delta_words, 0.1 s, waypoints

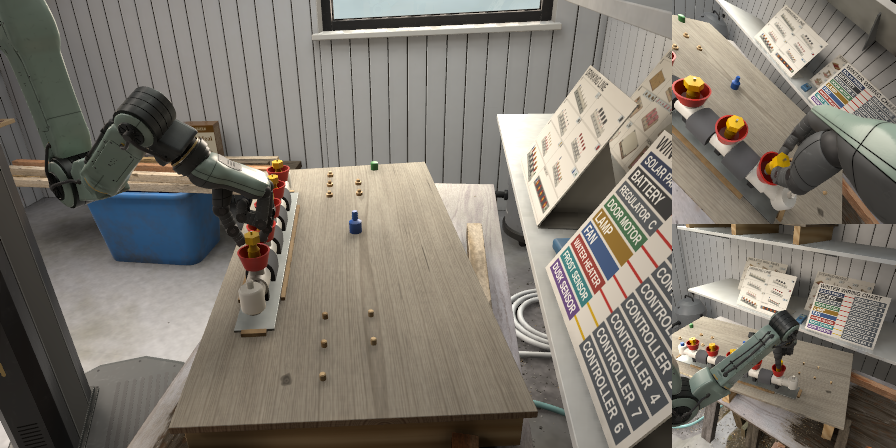R -174 403 797, 1 100 1, 98 -2 19, 9, tips 20 37 148, 21 75 150, 8 53 76, -14 51 68. Base. Camera 1264, -3 44 90, 100 7 0

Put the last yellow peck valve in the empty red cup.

R down 8 cw 1 close 9t501512497i502488497m500500500r500500500 B500500500
